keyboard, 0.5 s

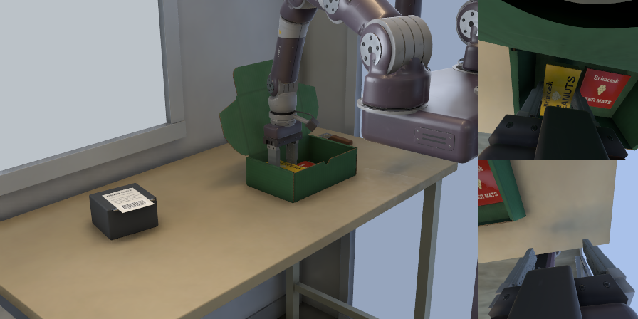R 411 498 1612, -2 100 2, 70 0 71, 94. L 98 595 1529, 0 100 -1, 73 1 69, 54. Base. Camera 1426, -1 35 94, 100 3 0

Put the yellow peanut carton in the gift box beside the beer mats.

L> a1 f24 w1 z12
